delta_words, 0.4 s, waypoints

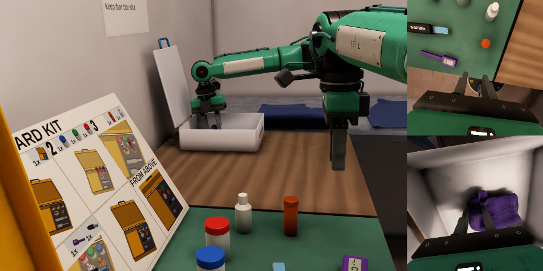R 14 367 1324, 13 99 -4, 96 -14 -23, 31. L 216 241 654, 0 100 0, 22 0 98, 35. Base. Camera 1223, -2 28 96, 100 6 0

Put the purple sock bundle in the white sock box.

R left 13 up 65 away 3 tipaway 3 tipleft 9 open 3 L right 0 B500500500
